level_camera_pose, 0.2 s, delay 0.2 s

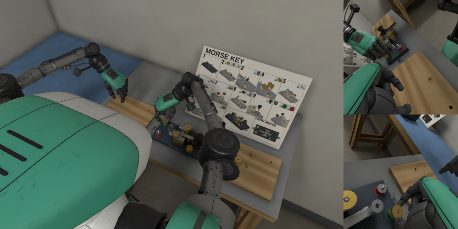R -23 801 643, 0 100 0, -100 0 -9, 9, tips 8 30 123, 16 63 125, 7 45 69, -10 42 61, -22 41 56. L -223 757 722, 0 100 0, -87 0 50, 15, tips 15 -25 124, 15 -68 126, 6 -43 74, -10 -40 66, -21 -39 59. Base. Camera 849, 0 77 64, 100 -1 0
R494700411500600500400500491009t500500500i500500500m500500500r500500500l500500500 L444689430500600500413500550015t500500500i500500500m500500500r500500500l500500500 B500500500

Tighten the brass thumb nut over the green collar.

R494700410500600500400500491017t507494501i499506500 L444689430499600500413500550015r500500499
